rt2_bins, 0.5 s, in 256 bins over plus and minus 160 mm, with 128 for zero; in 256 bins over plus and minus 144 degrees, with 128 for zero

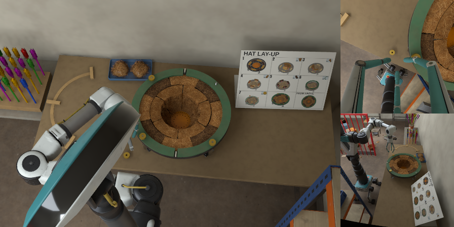R 202 -490 165, -1 0 -100, -100 -1 1, 44, tips 0 -28 200, 25 14 200, -24 14 200. Base. Camera -141 179 1748, 11 -46 -88, -98 -18 -2

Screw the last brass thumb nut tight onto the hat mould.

0 137 131 54 128 128 145 191 128 128 128 128 128 128 128 128 128 128 128 128
